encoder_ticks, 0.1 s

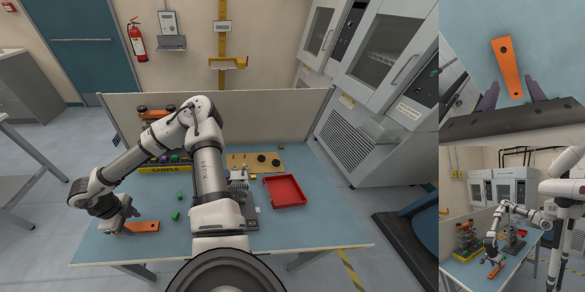R joints -8 107 -111 118 -80 74 21, 447 335 46, 3 -20 -98, 99 16 0, 54. Torso joints 670. Base. Camera 252 8 646, 72 7 -69, 9 -100 0
1952,3261,780,3386,1141,2896,2287,54,670,0,0,2048

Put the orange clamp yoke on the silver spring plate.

1942,3239,754,3380,1109,2875,2296,54,670,0,0,2048
